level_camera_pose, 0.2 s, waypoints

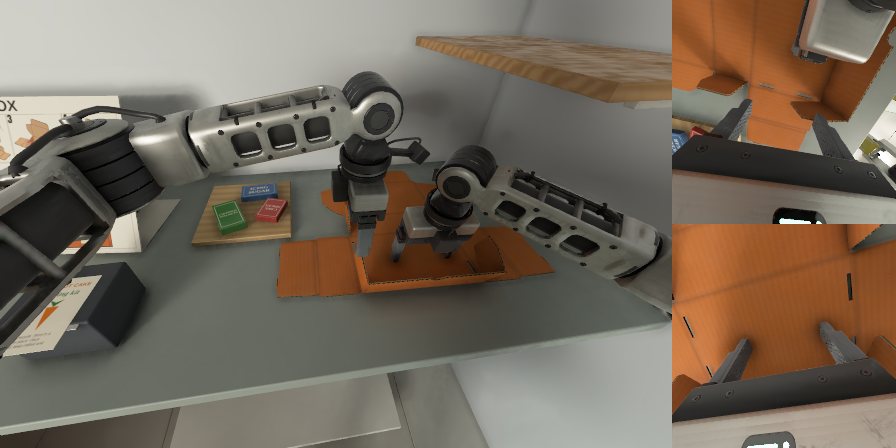R 170 377 361, -2 97 23, 100 0 10, 95. L 38 296 343, -1 99 12, 11 12 -99, 85. Base. Head 6 40. Camera 393, 0 64 77, 100 0 0
R543594340498597523600500510095 L510574336499599512511512401085 B500500500 E500500

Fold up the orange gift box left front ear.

R542598340498598521600500510096 L509579340498599514510514401085
